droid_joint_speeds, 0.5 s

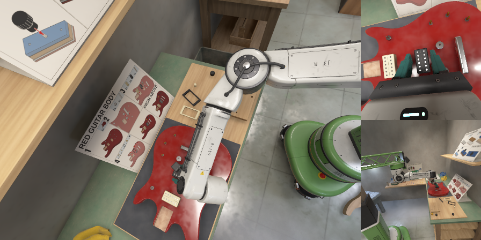R joints 22 84 -110 82 -133 75 104, 935 93 948, 54 -30 -79, -49 -87 0, 47. Torso joints 528. Base. Camera 804 160 1678, 13 -37 -92, -98 8 -18

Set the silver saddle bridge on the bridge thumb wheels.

[0.15, -0.38, 0.49, 0.08, -0.41, 0.32, -0.34, 0.50, 0.000, 0.000, 0.000, 0.000]
